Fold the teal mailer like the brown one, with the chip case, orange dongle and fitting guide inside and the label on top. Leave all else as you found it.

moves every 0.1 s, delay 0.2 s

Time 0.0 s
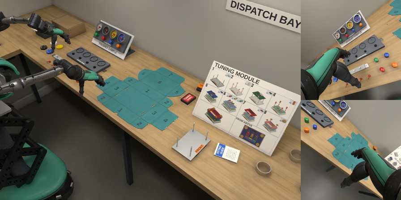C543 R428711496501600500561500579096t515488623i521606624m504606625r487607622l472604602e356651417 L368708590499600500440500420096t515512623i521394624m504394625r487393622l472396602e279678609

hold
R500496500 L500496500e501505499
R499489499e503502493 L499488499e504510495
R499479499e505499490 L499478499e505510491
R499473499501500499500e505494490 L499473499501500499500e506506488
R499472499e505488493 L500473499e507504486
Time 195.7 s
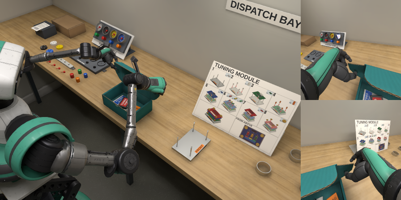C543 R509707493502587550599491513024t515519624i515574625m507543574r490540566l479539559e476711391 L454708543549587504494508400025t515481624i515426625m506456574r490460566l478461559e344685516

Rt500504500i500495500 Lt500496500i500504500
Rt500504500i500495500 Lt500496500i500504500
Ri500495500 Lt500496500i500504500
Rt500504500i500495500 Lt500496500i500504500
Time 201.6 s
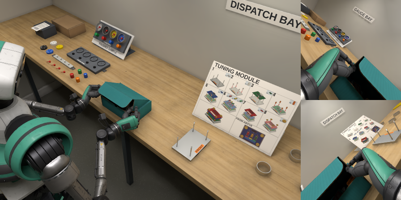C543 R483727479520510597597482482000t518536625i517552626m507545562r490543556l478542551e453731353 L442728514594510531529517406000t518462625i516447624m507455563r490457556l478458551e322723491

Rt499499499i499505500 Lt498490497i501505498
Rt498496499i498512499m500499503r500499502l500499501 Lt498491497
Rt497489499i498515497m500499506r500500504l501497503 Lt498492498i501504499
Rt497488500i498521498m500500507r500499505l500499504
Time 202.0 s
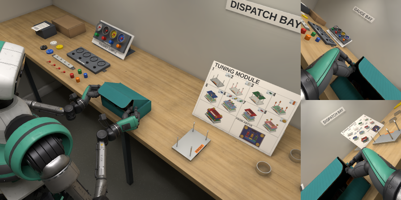C543 R482728479519511598597482483002t518532624i516555627m507545563r490543556l478542551e453731353 L442729514595510531529517406000t517462625i517446624m507455563r490457556l478458551e322722491

Rt498493500i499512500m500499506r500499503l501497504 L500502500500501501500t497493498m500500501r500500501
Rt499499500i500504501m500501504r500497504l500499506 Li500504499l501500501
Rm500500502r500498503 Lm500500502r500501501l501501501
Rm500500502r500498503 Lr500501501
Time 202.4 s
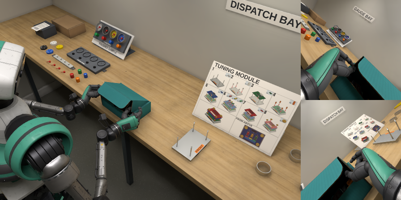C543 R482728479519511598597482483021t515522624i514573625m507544570r490542561l479539555e453731353 L441729514595511530528517406000t517462625i517445625m507455563r490457557l478458551e322722491

Rr500500502
Rm499500502r500500502 L500502500l500500501
Rm499500502 Lm500501501r500500501
hold
Rm500500501
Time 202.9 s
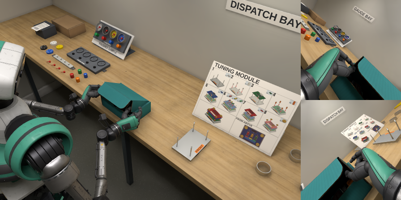C543 R482728479519511598597482483018t515524624i515570625m506544573r490540566l478539559e453731353 L441729514595511530528517406000t517462625i516445625m507456565r490458558l478459553e322722491

R499500498
R496500491
R494499481498499499500t500495500i500505500
R498495468493497496500t500490500i500510500
R505488463484494493500
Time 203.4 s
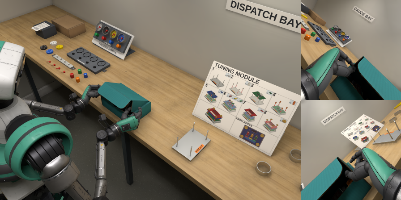C543 R481728477519511598597482483018t515523624i515570625m506544574r490540566l478539559e453730349 L441729514595511530528517406000t517462625i516445625m507456566r490458559l478459553e322722491

R513477468471489487500e548440461 Lt497493498i501503499
R514468480461485483500e560425476
R508463496456483480500e555431498
R500463507455483481500
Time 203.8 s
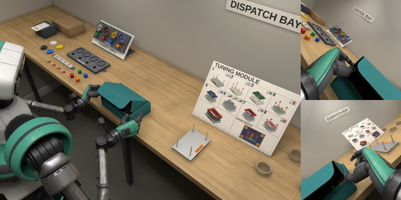C543 R484723463512536592595468501033t515514624i515580625m506544574r490540566l478539559e469709335 L441729514595511530528517406000t516462625i516445625m507456566r490458559l478459553e322722491

R496463513455482481500
R494465515454482481500
R488469520457480482500
R481475526462479485500
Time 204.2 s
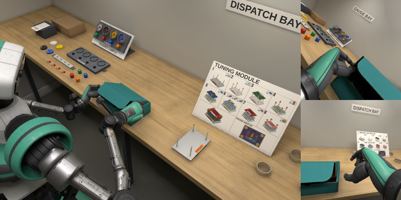C543 R485710465510582557580459544033t515514624i515580625m506544574r490540566l478539559e484696348 L441729514595511530528517406000t516462625i517445625m507456566r490458559l478459553e322722491

R470487536473479491500
R461499545483480498500
R455507551489480502500e491500564
R454509551491481504500e487498559 Lt497495498
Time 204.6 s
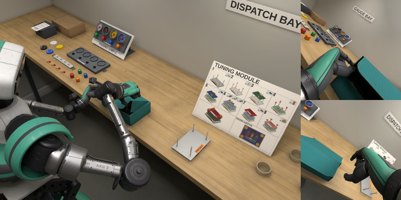C543 R473703477514598516554479581033t515514624i515580625m506544574r490540566l478539559e487696379 L441729514595511530528517406000t516462625i517445625m507456566r490458559l478459553e322722491

R460513547492484503500 Lt499498499i500501499
R468517541495489503500 Lt500501500i500499500
R481519528498494502500 Lt500501500i500498500
R491519515 Lt500502500i500498500
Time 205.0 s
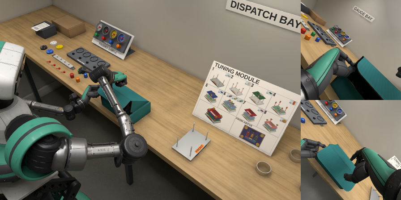C543 R457708496508600506535492593033t515514624i515580625m506544574r490540566l478539559e481695400 L441729514595511530528517406000t516463625i517445625m507456566r490458559l478459553e322722491

R499513506 Li500497500
Lt499506499i499494500m500500501r500500501l500500501
Lt499511500i499489501m500501503r500500502
R500501500 L498499499t499511500i499489501m500502504r500499503l500500503
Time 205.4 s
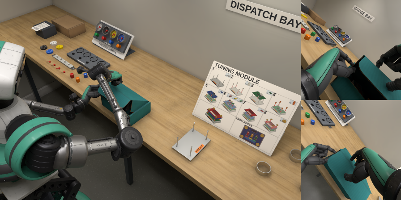C543 R455713500506600506533493594034t515513624i515580625m506544574r490540566l478539559e479697403 L441729514595511530528517405001t516465625i517442625m507456566r490458559l478459553e322722491

L491499494i499493500m500502504r500499503l501502505
L481499489500501501500t499500500i499500500m500501503r500500502
L468495493503505509500t500503500i500497500m499499504r500500502
L460488504507511520500t500509500i500491500m500500502l500500502
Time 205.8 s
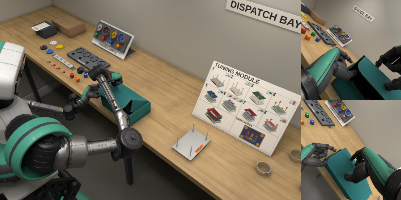C543 R455713500506600506533492594034t515513624i515580625m506544574r490540566l478539559e479698402 L439729513595511530528517405016t515476625i516431625m507458570r490457562l479460557e318721491

L465483519511518533500t500515500i500485500m500499502r500501502l500500501
L478481528513522541500t500518500i500483500m500499501
Rt499500501 L492483531513522542500t500518500i500482500
L502486529512521538500t500517500i500484500m500499501r500501501
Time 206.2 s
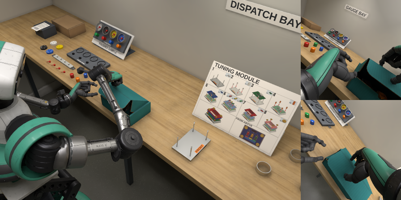C543 R454713500506600506534492594034t515513624i515580625m506544574r490540566l478539559e479698402 L425726516591539516503532405031t515485625i515420626m507458573r490458564l479461559e300697501

L507489527511519536500t500511499
L508489526511519535500
L508490524511519535500r500501501
L511492524511521536500e535493520
